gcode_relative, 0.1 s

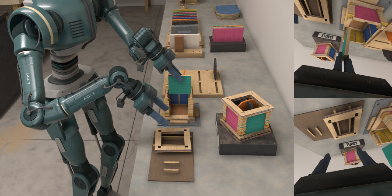R 553 -197 131, 63 28 -73, -40 92 0, 82. L 539 -11 180, 61 20 -77, -32 95 0, 7. Base. Camera 945 -1049 758, -41 76 -51, 90 44 -6

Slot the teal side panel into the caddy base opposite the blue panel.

T2 G91 G1 X-0.5 Y-1.6 Z-3.0 A0.1 B0.0 C0.5 S0.3
